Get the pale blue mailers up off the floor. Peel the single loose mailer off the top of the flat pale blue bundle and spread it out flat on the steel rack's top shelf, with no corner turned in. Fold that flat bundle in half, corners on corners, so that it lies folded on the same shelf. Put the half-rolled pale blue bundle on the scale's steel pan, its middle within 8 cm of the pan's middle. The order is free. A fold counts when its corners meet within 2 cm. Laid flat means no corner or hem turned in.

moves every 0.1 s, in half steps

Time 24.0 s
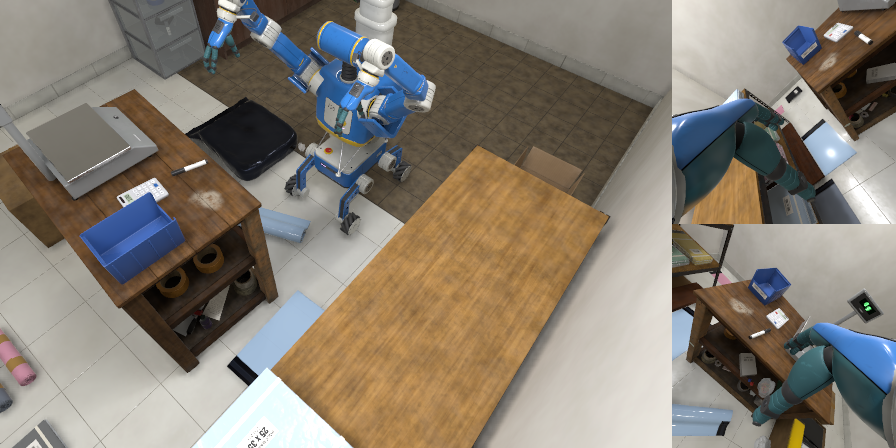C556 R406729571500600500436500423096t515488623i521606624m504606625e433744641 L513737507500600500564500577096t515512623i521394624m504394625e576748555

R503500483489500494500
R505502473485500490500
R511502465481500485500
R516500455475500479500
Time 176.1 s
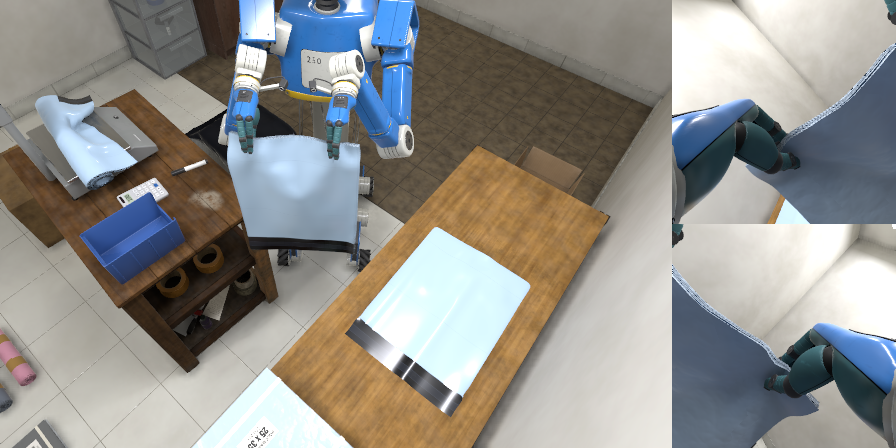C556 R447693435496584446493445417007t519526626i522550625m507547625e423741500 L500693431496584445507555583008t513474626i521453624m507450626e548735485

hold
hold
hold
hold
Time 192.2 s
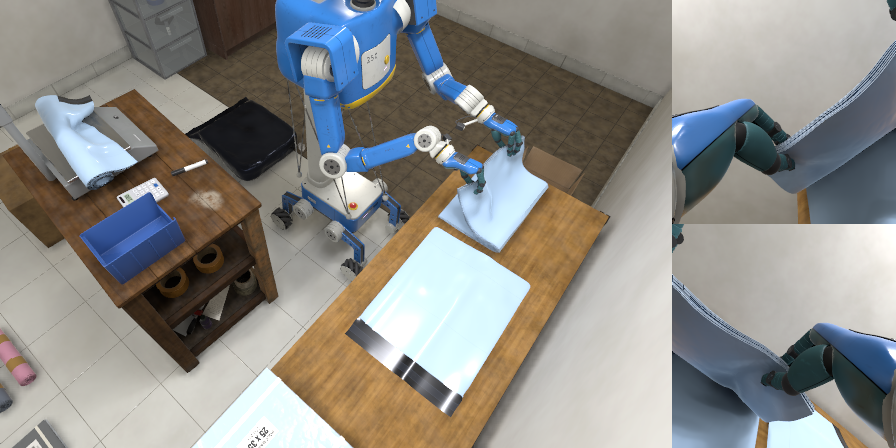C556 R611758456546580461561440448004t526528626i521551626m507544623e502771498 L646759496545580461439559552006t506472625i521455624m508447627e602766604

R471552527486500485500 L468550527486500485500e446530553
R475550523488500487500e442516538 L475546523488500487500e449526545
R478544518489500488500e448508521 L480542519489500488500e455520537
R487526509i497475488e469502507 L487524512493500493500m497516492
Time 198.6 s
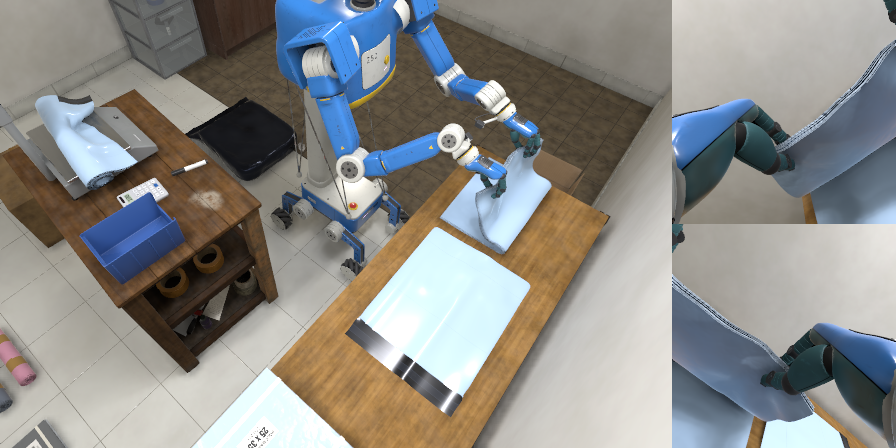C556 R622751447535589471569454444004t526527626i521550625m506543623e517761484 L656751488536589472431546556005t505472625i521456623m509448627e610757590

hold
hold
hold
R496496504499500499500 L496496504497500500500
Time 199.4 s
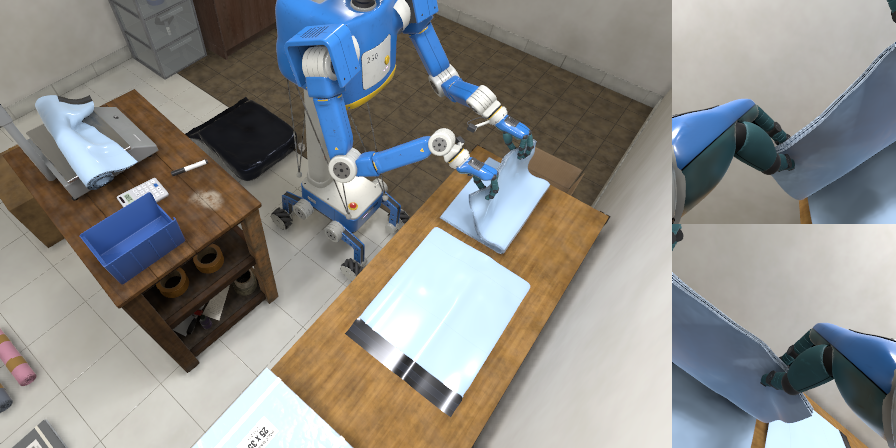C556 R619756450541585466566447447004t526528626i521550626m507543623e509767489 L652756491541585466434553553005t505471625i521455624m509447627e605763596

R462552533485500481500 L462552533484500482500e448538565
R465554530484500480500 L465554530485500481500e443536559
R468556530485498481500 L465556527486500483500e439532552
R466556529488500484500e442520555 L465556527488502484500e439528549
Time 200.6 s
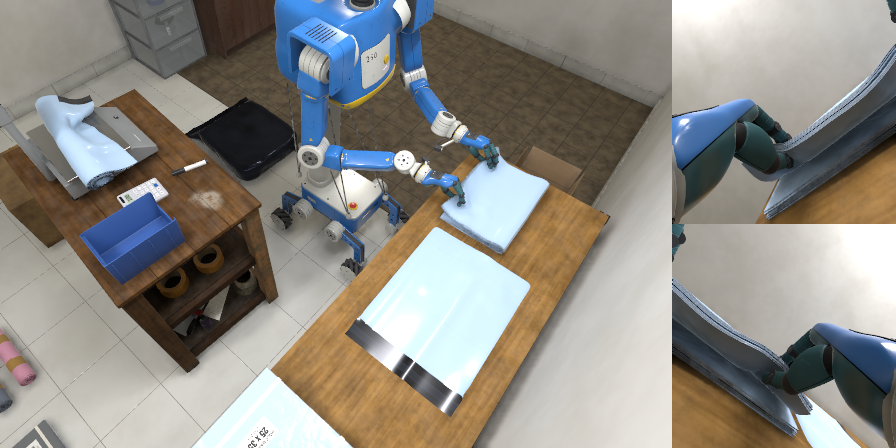C556 R605780461558567453552425458004t527530625i522553626m507545625e483776512 L639780502558566453448575542005t505469624i522453625m509445628e581775617

hold
hold
hold
R512476492503500503500 L509476492503500503500
R526454481507502507500 L522454482507500507500
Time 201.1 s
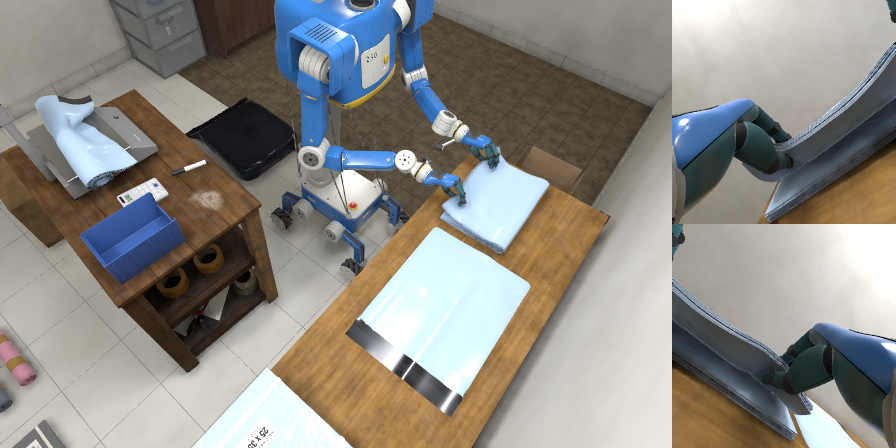C556 R606777460557568454553427457004t526530625i522552626m507545624e484776511 L640777501557568454447574542005t505469624i522453624m509445628e582775616

R538432470508502512500 L536432472511500512500
R542426466511502515500 L542426469512500516500
R544418465515500519500 L545418466515500519500e581464438
R544416465518500522500 L544416468518500522500e585454429
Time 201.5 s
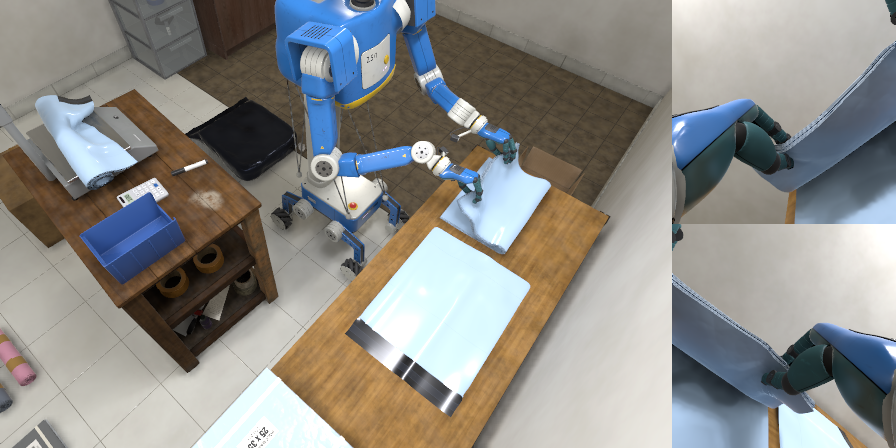C556 R614764453548578460560437451004t526529625i522552626m507544624e495771494 L648764495549578460439563548005t505470624i522454624m509446628e594770606

R547416462519500523500 L546416465519500523500e582444421
R548422461518500522500 L547424462519500523500e571440418
R550426459516498520500 L551428458518500519500e562434417
R552430457515498519500 L552430457516500518500e557430420
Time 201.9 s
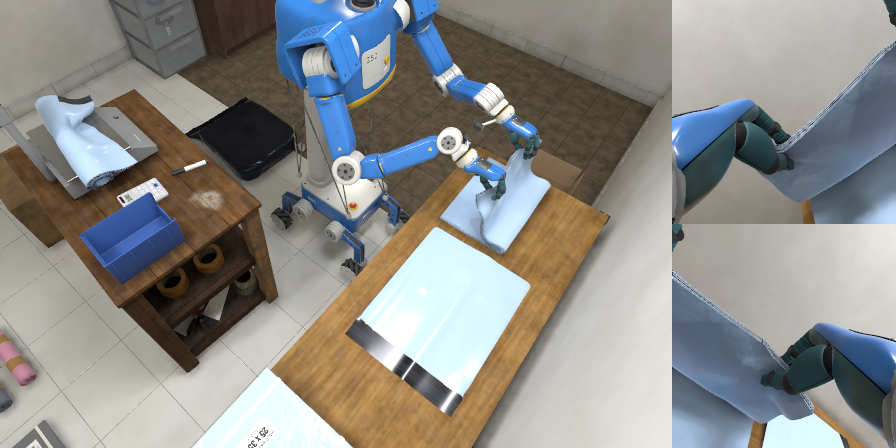C556 R624751445536588470569453445004t526528626i521550626m507543623e513759479 L657751487536588471431547555005t505471624i521455624m509447627e609758591

R555434454512500513500 L555434457511500515500e549428427
R560442453508500509500 L558442454507500510500
R561452451504500504500 L561454451504500504500
R563460447 L566460447
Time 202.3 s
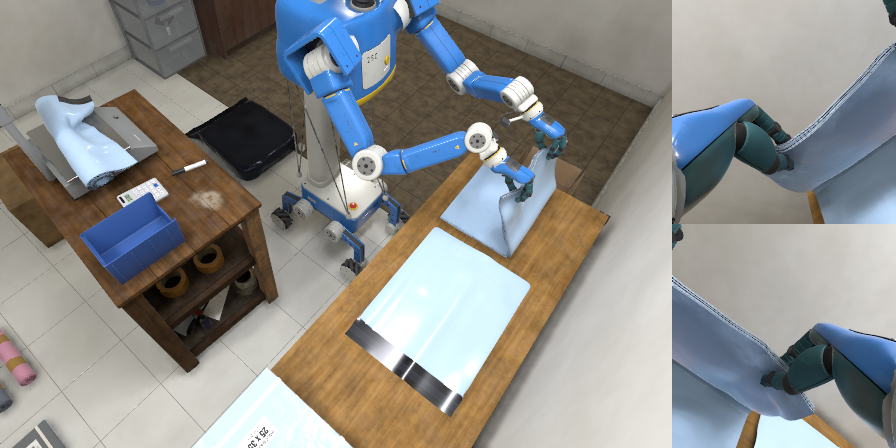C556 R637741435530592475571461442004t526527626i521550625m506543623e529745473 L670741477530592475428539558005t504471625i521456624m509448627e617745577

R564472446499500499500 L567472446
R566482444496500496500 L566480444496500496500
R567490446495500491500 L567492446495500491500
R564498446493500490500 L566500447493500490500
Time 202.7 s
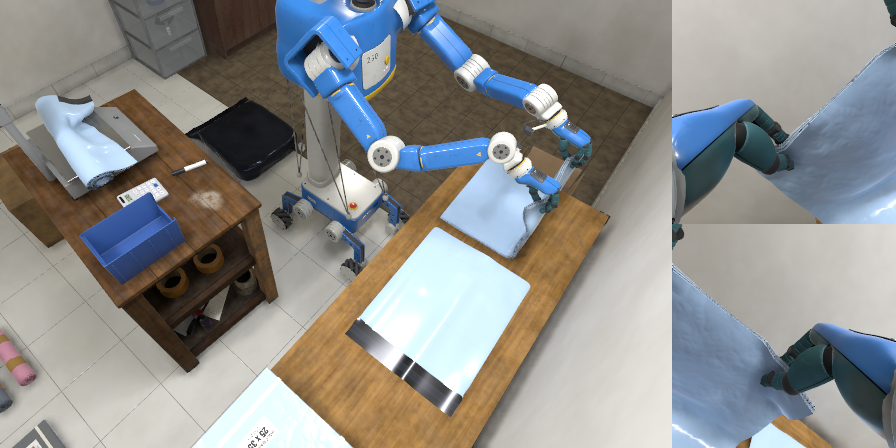C556 R650739424532591473570458443004t526527626i521550625m506543623e540734472 L684739465532591474429542557005t505471625i521456624m509447627e620733567

R557504452492500491500 L560506453495500491500
R545506461493500493500 L545510461493500493500
R526502478 L525506480
L507498496
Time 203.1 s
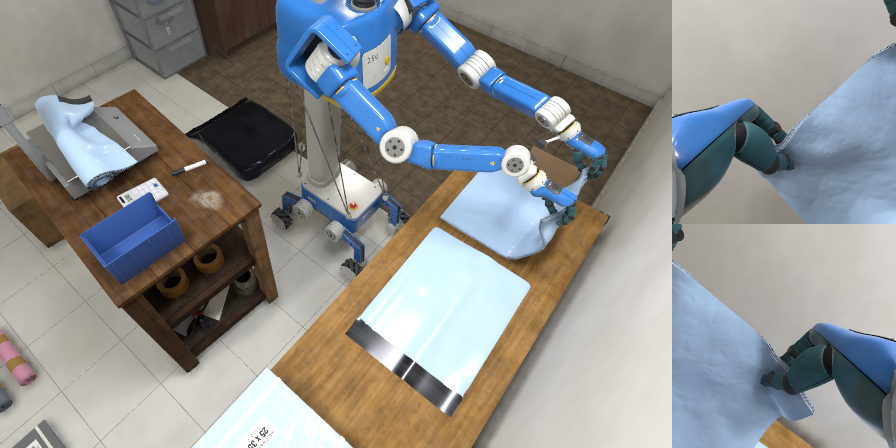C556 R659742417535589471569454444004t526527626i521550626m506543623e547726473 L692742458535589471430545556005t505471625i521455624m509447628e619723560

hold
hold
L496494504500500497500
hold
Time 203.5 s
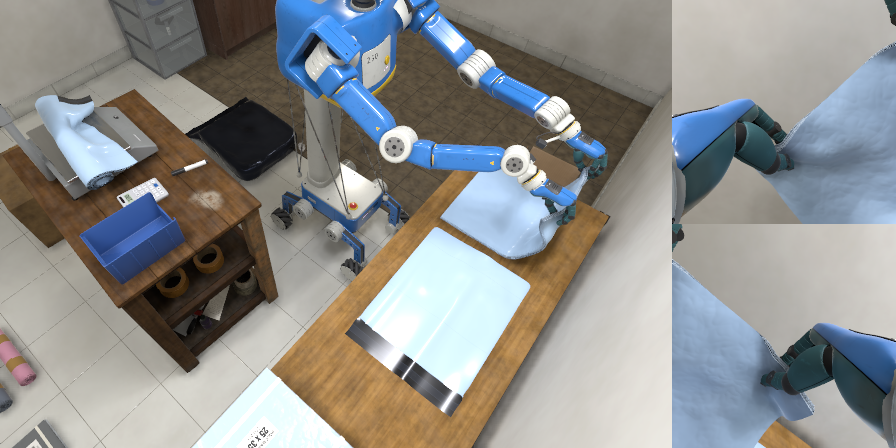C556 R659741417536589470569454444004t526527626i521550626m506543623e547726473 L692741458536589471431546555005t505471625i521455624m509447628e619723560

hold
R478494518501500501500 L478494520501500501500
R456494535503500503500 L458494537504500504500
R439496549505500506500 L442496549505500506500
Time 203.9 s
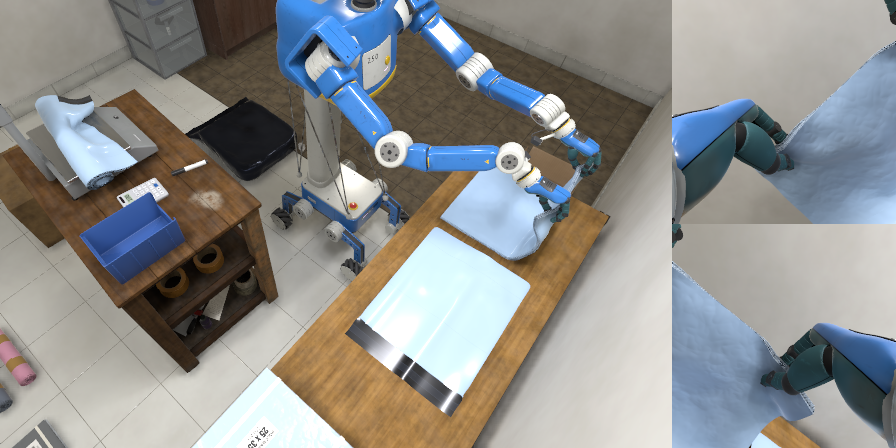C556 R654742420534589471570455444004t526527626i521550626m506543623e544730473 L687742462534590472430544556005t505471625i521455624m509447628e620728563

R436496554507500507500e454544491 L437496553507500504500
R436504554507500507500 L436504554507500504500
R436512554 L436510554505502506500e496548545
R436520554 L436516554
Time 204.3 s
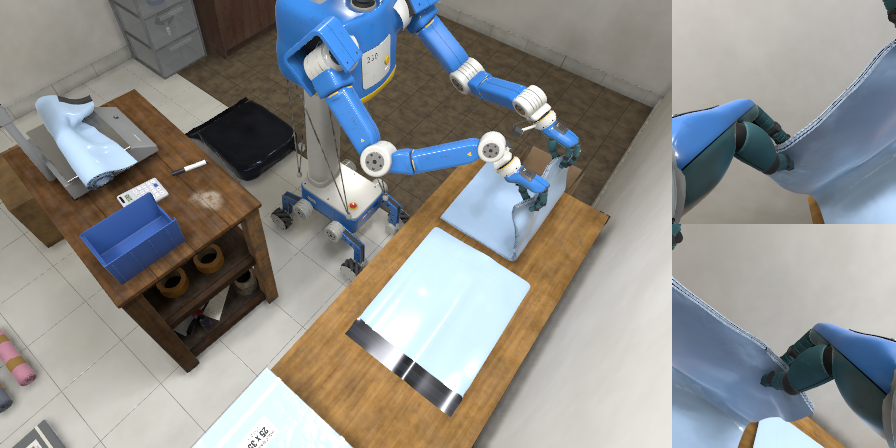C556 R642743431531591474571459442004t526527626i521550625m506543623e535740472 L675744472531592475429540558005t505471625i521455624m509447627e618739571

R436524554 L439520554501500501500
R437528553 L440526553499500499500
R440532550500500497500 L440528550497500497500
R446536545497500494500 L446532545497500494500
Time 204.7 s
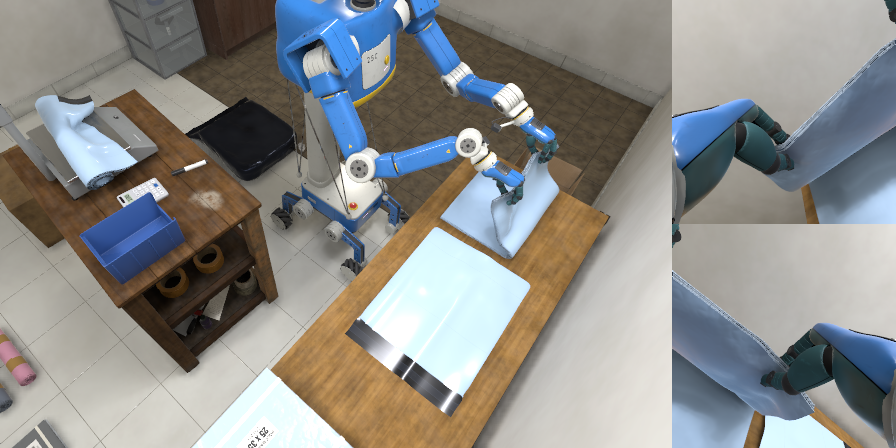C556 R630749440533591474570458443004t526527626i521550625m506543623e524751475 L664750482533591474430542557005t504471625i521455624m509447627e614751582

R455536539495498491500 L453532538495500491500
R472522526 L471520524
R487506512 L487506512
hold
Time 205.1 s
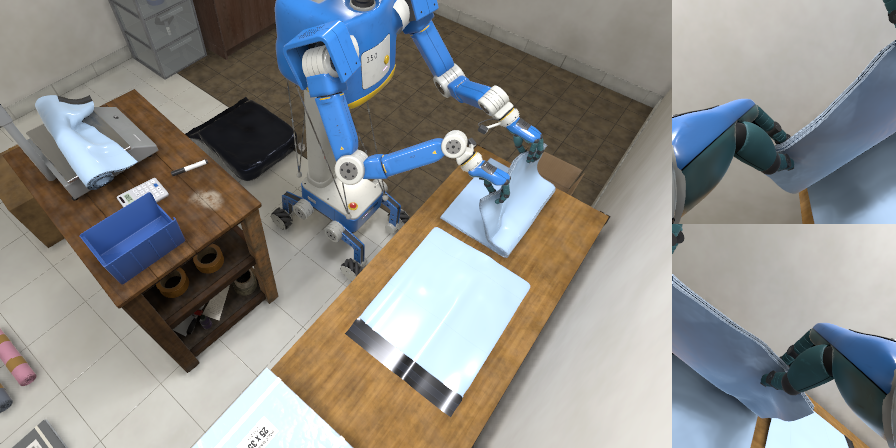C556 R626754444536589472569454444004t526527626i521550626m506543623e516757478 L659754485536589471431546556005t504471624i521455624m509447628e610757588

hold
hold
hold
hold
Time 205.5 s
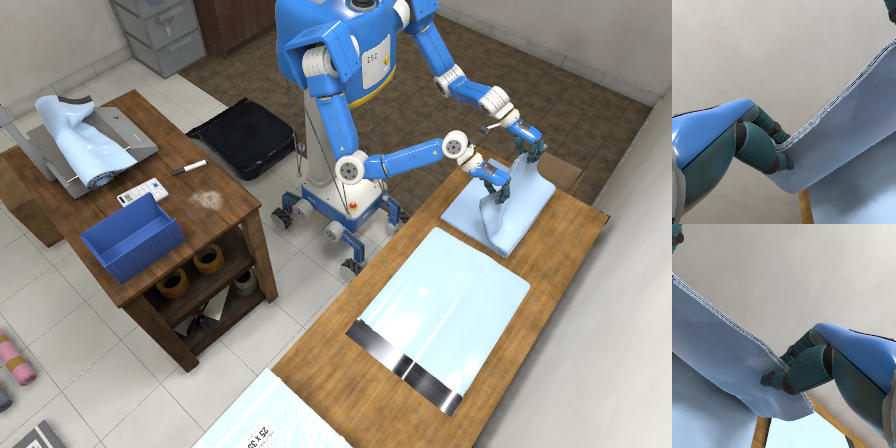C556 R626754444536589472569455444004t526527626i521550626m506543623e516757478 L659754485536589472431546556005t504471624i521455624m509447628e610757588

hold
R484510512495502494500 L487508512495500494500
R471524524489504488500 L474522522489502488500
R461536534485502484500 L462536530486502485500
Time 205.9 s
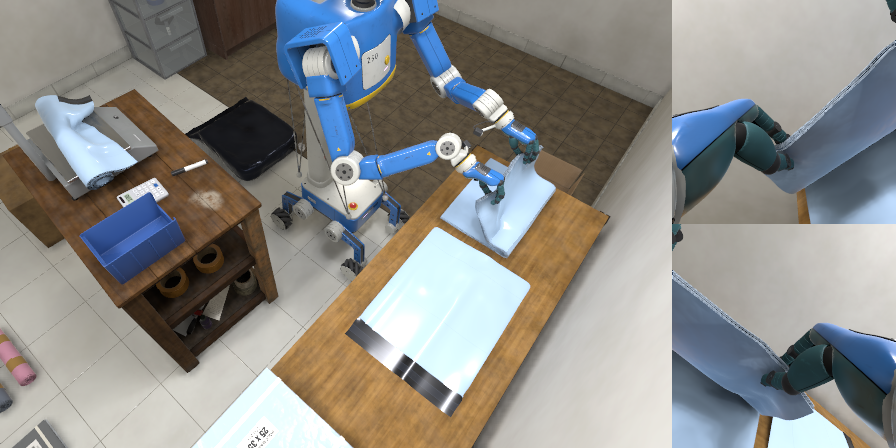C556 R623757446540586467566449445004t526528626i521550626m507543623e512761481 L657757487540586468434551554005t505470624i521455624m509447628e607760591

R461536534484502482500 L462536533484502482500e458540558
R464544531484502482500 L464544531484500482500e453538558
R466550529485502481500 L466548529484500482500
R468554527485500481500 L468550527484502482500
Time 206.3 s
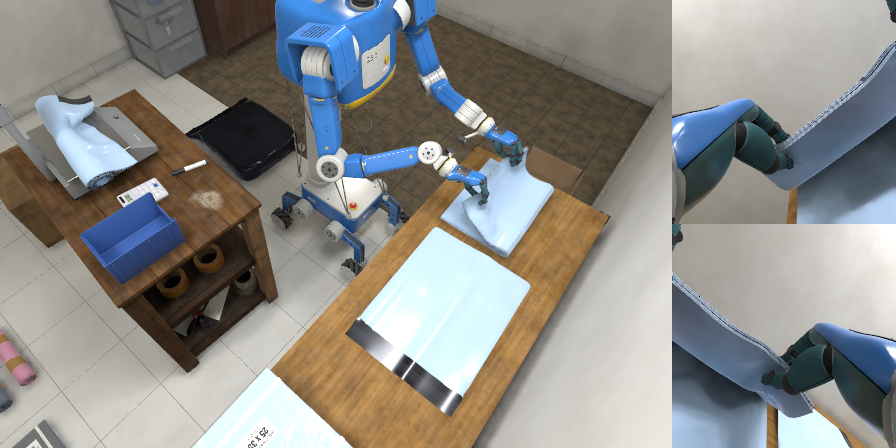C556 R616766452549576458558435451004t526529625i522552626m507544624e500769492 L650767492550576459441565548004t505469624i522454624m509446628e598768603

R469554526485500484500 L468550527486502483500
R472550523488500487500 L471548524491500487500
R475548523490500490500e468518557 L472546523492500491500
R478540518493500493500e474512546 L478540520493500493500
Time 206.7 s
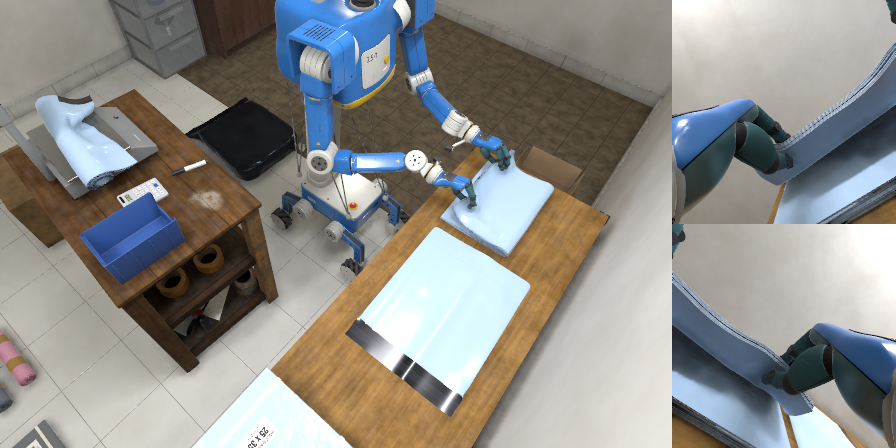C556 R611777456556569453553427456004t526530625i522553626m507545624e491774505 L645777497556569454447573543004t505468624i522453625m509445629e586773610

R481530515495500494500e481508529 L480532516
R488516508e490504512 L487516509497502497500
hold
hold
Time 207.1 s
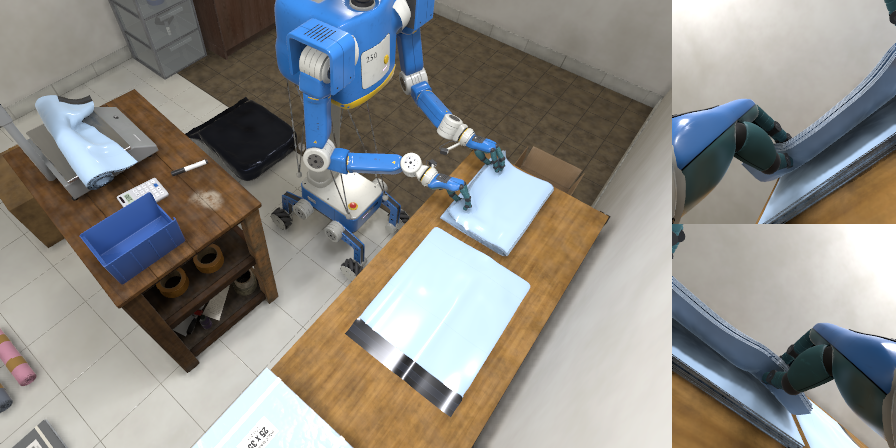C556 R609780457557567452551425457004t526530625i522553626m507545625e488775508 L643780498557566452449575542004t505468624i522453625m510445629e581775612

hold
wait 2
L499496501500500500500
hold
hold
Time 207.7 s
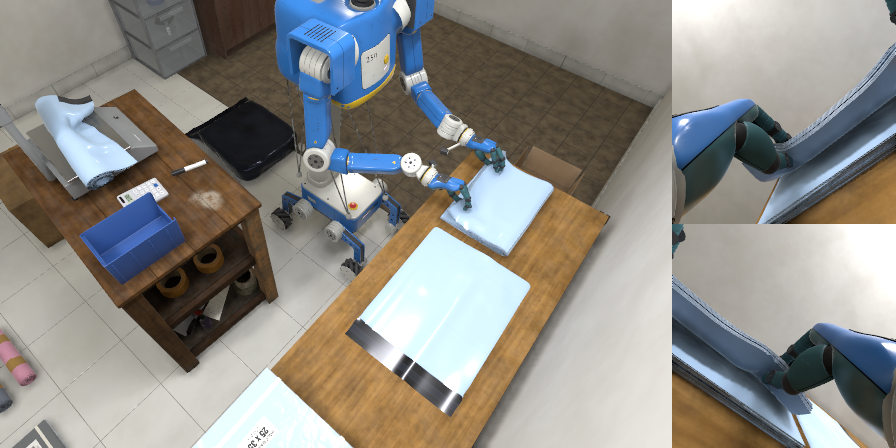C556 R609780457557567452551426457004t526530625i522553626m507545625e488775508 L643780498558567453449575542004t505468624i522453625m510445629e581775612

hold
R500498503t493534487i497476489 Lt513467488i497518491
Rt492523492i498489495m497501498 Lt512478493i498508496m495509494
Rt490506498i500504499m498513501 Lt511495499i499490501m496497497
Rt489496499i500512499m499518501 Lt511505501i500483502m497489498
Rt489494499i500514499m499515500 Lt512507501i500482501m498487498
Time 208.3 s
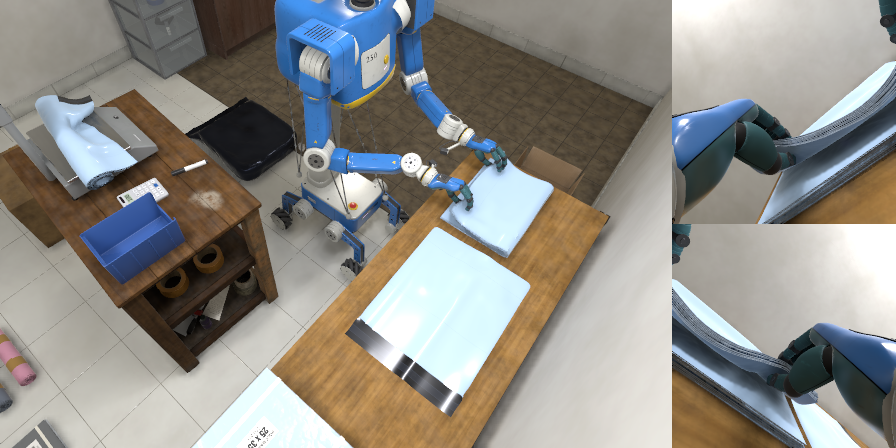C556 R610780457557567452551426457015t517530624i521561626m505560625e488776509 L643780498557567452449575542016t512470624i521440626m505438626e581775612

Rt493493500i500511499m499513500 Lt508508500i500485498m498491498
Rt496496500i500504500m499506501 Lt505505500i500495499m499497499
Rm500503501
Lt502500500m500501500
Rt500500499i500499500 Li500501500
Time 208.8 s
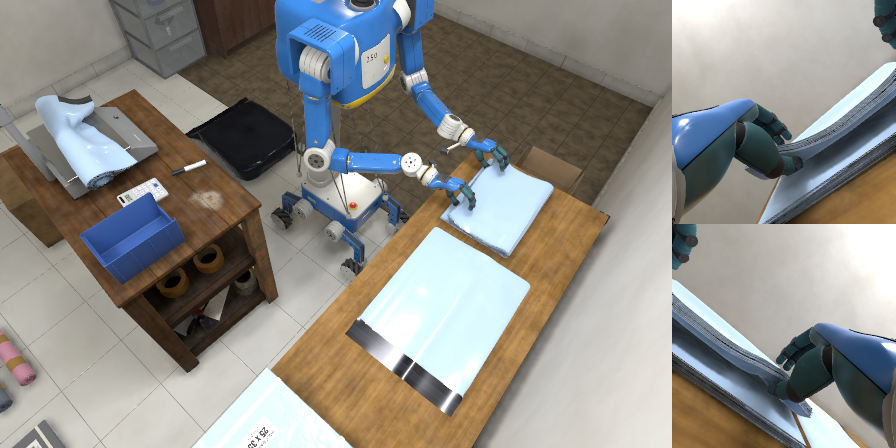C556 R610780457557567452551426457029t513524624i521568626m504568626e488776509 L643780498557567452449575542030t517477624i521432625m504432625e581775612

Rt501501500 L499498501t500498500i500501500
Lt500497500
Rt502502500 Lt500496500
Lt499496500
hold
Rt501502500
Lt499498499
Rt501502500
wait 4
R500498500 L500498500t499499500
hold
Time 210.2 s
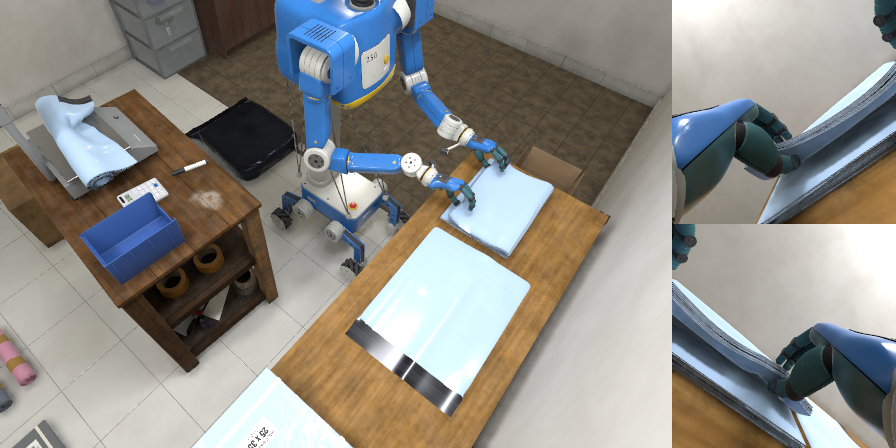C556 R610780457557567452551426457026t515527624i521567626m504568626e488776509 L643780498557567452449575542026t515473624i521433625m504432625e581775612

Rt501501501
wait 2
R478496518 L478496518
R459492535 L458492534501500501500t501500501
R443482548504500504500t499500499 L443482548504500504500
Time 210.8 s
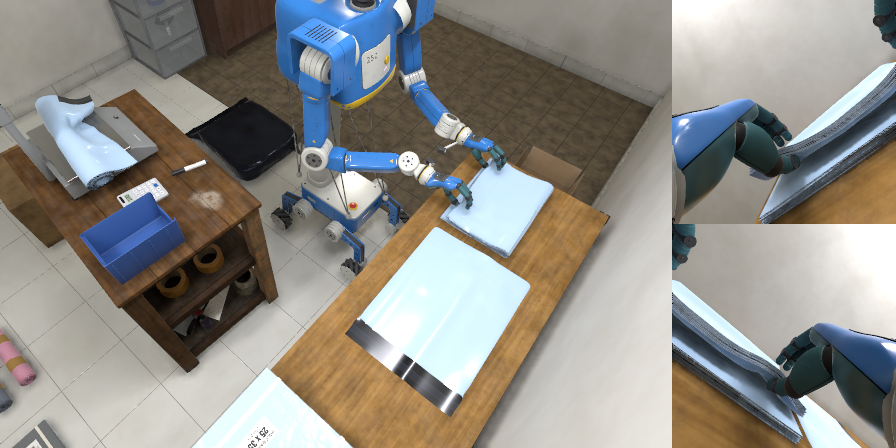C556 R606780460557567452551426457025t516527625i521567626m504568626e485776511 L640780501557567453448574543026t514473624i521433625m504432625e578776615

R445468546510500510500t499499499 L446468548508500512500
R462456530516500518500 L465456533515498519500
R483446514522498526500e510482425 L484446515522498526500t500500499e547490483
R500436500526498531500e544478410 L500436500526500531500
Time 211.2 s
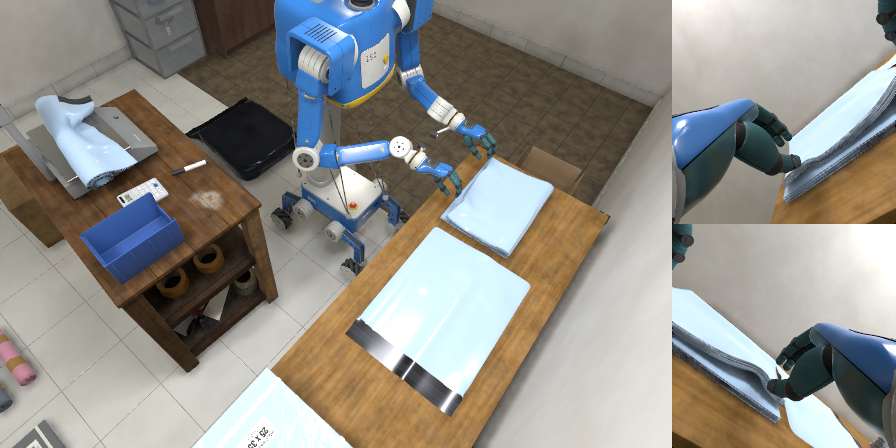C556 R598772467549577459559436450026t515526624i521567626m504568626e480774505 L632772508549577459440564548026t515473625i521433625m504432625e579775618

R507430496527498532500 L504430493527500532500
R510422493527500532500 L510422490527500532500
R512418492526500533500 L510420490527500532500e580462404
R515420489526500533500 L513420488527500532500e592444406
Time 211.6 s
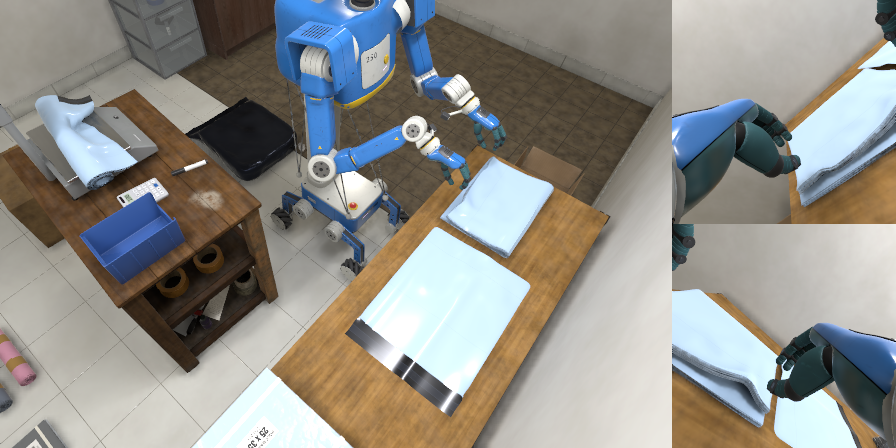C556 R599759466531592475570460441026t515526624i521567626m504568626e496769490 L633759507530592475429540558026t515474624i521433625m504432625e593770603

R516422488526500531500 L516422488526500531500e587436405
R513432491522500526500 L513432491522500526500e571438420
R509444495518500522500 L509446495518500522500e559442443
R501466499509500513500 L504466499511500512500e538460470
